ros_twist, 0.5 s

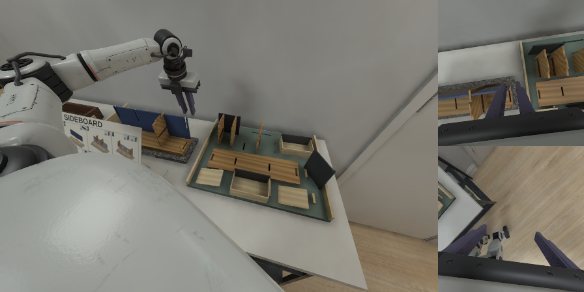R 330 -380 1121, 0 0 -100, -42 -91 0, 128. L 463 537 1000, 22 12 -97, 47 -88 0, 24. Base. Head 43 45. Camera 130 56 1363, 52 48 -71, 68 -73 0

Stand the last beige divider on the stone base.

right_twist: {linear: {x: 0.000, y: 0.000, z: 0.000}, angular: {x: 0.00, y: 0.00, z: 0.00}}
right_gripper: {position: 0.128}
left_twist: {linear: {x: 0.173, y: -0.149, z: -0.007}, angular: {x: 0.00, y: 0.01, z: -0.01}}
left_gripper: {position: 0.024}
cmd_vel: {linear: {x: 0.000, y: 0.000}, angular: {z: 0.000}}
head: {pan: 0.00, tilt: 0.00}
